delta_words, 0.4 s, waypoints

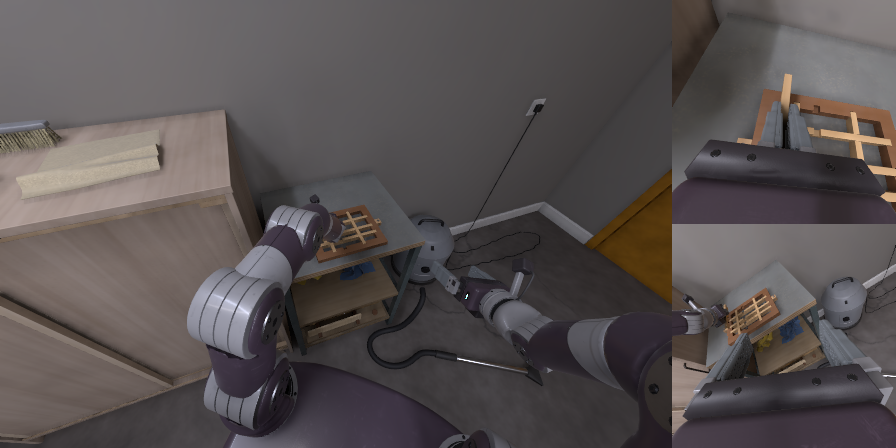R 287 498 328, -14 45 88, 97 24 3, 94. L -72 644 651, -27 58 77, 94 0 33, 11. Base. Head 19 46. Camera 1514, 0 72 70, 100 0 0

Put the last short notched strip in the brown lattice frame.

R right 0 tipaway 0 L right 64 down 17 away 5 tipaway 0 close 11 B500500500
